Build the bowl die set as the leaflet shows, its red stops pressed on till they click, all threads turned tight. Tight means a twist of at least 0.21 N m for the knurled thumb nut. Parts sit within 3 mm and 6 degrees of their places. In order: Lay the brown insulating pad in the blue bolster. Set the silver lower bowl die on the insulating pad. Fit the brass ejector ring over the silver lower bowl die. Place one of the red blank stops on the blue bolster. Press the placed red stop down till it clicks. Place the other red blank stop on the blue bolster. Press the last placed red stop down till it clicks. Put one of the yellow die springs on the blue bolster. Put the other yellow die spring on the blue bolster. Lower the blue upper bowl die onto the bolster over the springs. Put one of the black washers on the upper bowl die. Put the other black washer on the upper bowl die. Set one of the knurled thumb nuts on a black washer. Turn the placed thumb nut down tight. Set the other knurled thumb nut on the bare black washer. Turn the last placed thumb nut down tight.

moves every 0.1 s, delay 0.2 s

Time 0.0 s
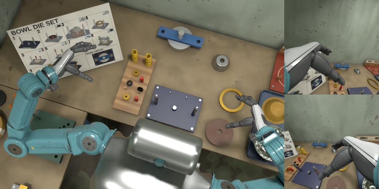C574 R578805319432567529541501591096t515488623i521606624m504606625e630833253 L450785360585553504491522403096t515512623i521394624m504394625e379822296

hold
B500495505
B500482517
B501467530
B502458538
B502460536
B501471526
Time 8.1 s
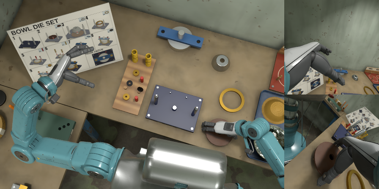C574 R577870311501600500405501531096t515476616i521617618m504617619e634825243 L454759346584553515504522402096t515512623i521394624m504394625e394805289

Ri500496503m500495503
Ri500501499m500495503
Rt500497499i500501499m500495503
Rm500495502
Rt500504501i500494503m500499500
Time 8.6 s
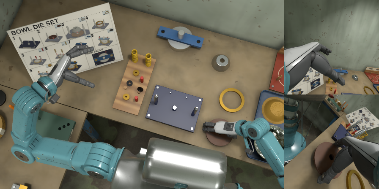C574 R577870311500600500405500531096t515480618i521613621m504611623e634825243 L454759346584553515504522402096t515512623i521394624m504394625e394805289

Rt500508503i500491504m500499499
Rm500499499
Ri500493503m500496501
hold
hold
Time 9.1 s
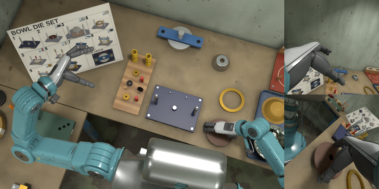C574 R577870311501600500405501531096t515481619i521611621m504609624e634825243 L454759346584553515504522402096t515512623i521394624m504394625e394805289

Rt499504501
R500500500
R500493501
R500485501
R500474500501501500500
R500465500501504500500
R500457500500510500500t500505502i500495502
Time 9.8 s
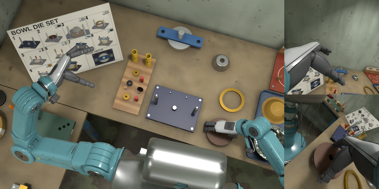C574 R577865311500600500405500532096t515482619i522610622m504608624e634824244 L454759346584553515504522402096t515512623i521394624m504394625e394805289

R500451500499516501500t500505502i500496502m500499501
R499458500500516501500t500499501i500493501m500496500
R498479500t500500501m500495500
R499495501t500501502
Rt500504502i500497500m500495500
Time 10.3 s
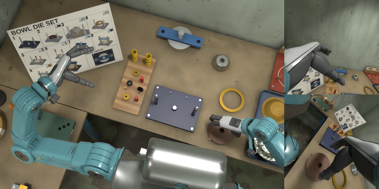C574 R577844311500600501414500551096t515487622i521599626m504603625e639818246 L454759346584553515504522402096t515512623i521394624m504394625e394805289

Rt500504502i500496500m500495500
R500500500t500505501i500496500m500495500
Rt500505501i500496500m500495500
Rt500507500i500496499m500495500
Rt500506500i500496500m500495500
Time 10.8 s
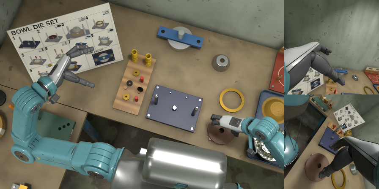C574 R577843311500600501414500551088t515492624i521593626m504596625e639817246 L454759346584553515504522402096t515512623i521394624m504394625e394805289

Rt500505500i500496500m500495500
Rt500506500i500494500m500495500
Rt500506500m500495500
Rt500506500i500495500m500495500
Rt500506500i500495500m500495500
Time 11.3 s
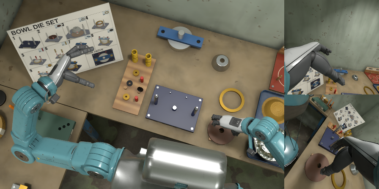C574 R577843311500600501414500551072t515500624i521586625m504588625e639817246 L454759346584553515504522402096t515512623i521394624m504394625e394805289

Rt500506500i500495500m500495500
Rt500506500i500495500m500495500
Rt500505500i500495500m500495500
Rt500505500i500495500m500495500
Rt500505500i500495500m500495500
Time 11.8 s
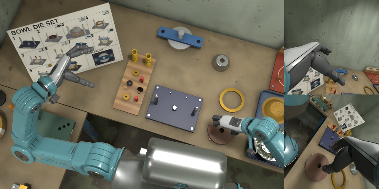C574 R577843311500600501414500551056t515509624i521578625m504581625e639817246 L454759346584553515504522402096t515512623i521394624m504394625e394805289

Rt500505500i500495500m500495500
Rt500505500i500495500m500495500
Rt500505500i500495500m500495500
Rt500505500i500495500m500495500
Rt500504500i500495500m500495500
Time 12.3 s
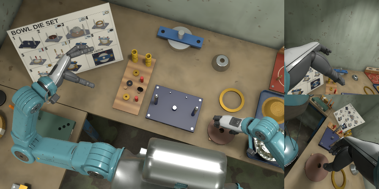C574 R577843311500600501414500551041t515516624i521571625m504573625e639817246 L454759346584553515504522402096t515512623i521394624m504394625e394805289

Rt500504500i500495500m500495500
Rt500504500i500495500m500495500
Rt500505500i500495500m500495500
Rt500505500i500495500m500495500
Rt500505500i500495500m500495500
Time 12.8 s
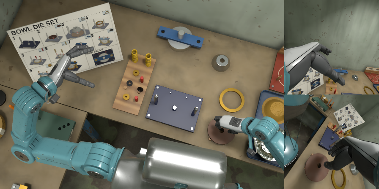C574 R577843311500600501414500551028t515522624i521563625m504566625e639817246 L454759346584553515504522402096t515512623i521394624m504394625e394805289

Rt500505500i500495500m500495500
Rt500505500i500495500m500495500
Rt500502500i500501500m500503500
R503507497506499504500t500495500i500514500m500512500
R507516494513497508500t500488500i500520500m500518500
